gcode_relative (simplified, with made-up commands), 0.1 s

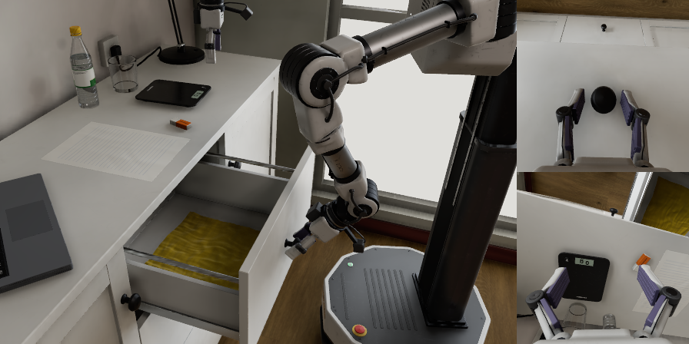R 651 -62 1081, 0 0 -100, 0 100 0, 96. L 409 332 764, 59 -17 -79, 28 96 0, 54. Camera 458 1211 1532, 4 -84 -54, -100 -6 2

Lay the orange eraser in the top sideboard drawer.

T1 G91 G1 X-0.6 Y-0.7 Z0.0
T2 G91 G1 X0.2 Y0.2 Z1.0
